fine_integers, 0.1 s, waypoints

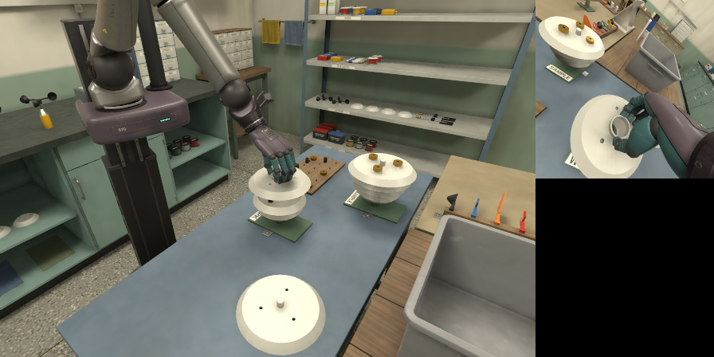R 462 274 173, -1 5 -100, 96 29 0, 39, tips 15 18 124, 22 72 126, 4 71 125, -13 67 121, -28 68 109. Base. Camera 1017 -152 577, -70 49 -51, 59 81 -3
46196,27359,17257,-18393,-24920,-548,3853,1524,1829,12414,2165,7228,12552,368,7134,12457,-1250,6691,12136,-2762,6847,10928,0,0,0

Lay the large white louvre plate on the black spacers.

46134,27377,16885,-18366,-24909,-504,2388,1778,3801,12015,2089,5761,12177,377,6931,12434,-1254,6763,12133,-2744,6916,10925,-7,55,0
